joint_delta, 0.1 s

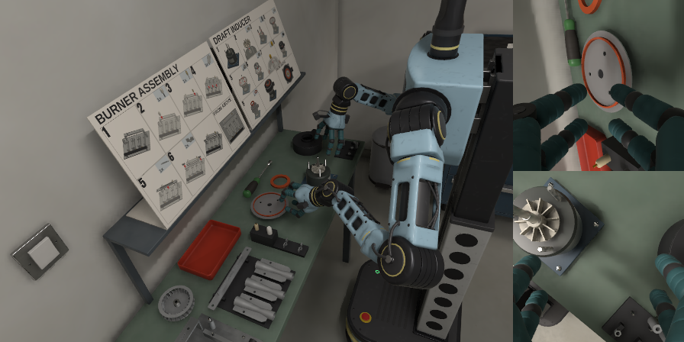R joints 2 24 -24 131 27 -101 89, 380 -124 116, 24 21 -95, 65 -76 -1, 100, tips 19 -58 131, 19 58 131, -19 58 131, -19 -58 131. L joints -22 56 -27 133 -13 -41 57, 410 188 93, 79 -23 -57, -55 15 -82, 20, tips 19 18 131, 19 -18 131, -19 -18 131, -19 18 131. Torso joints 782. Base. Camera 49 920 876, 42 -66 -62, -89 -44 -13

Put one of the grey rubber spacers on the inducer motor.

R420535597503488533549501t500501500i500501500m500501500r500499500 L500500500500499499500501t500500500i500500500m500500500r500500500
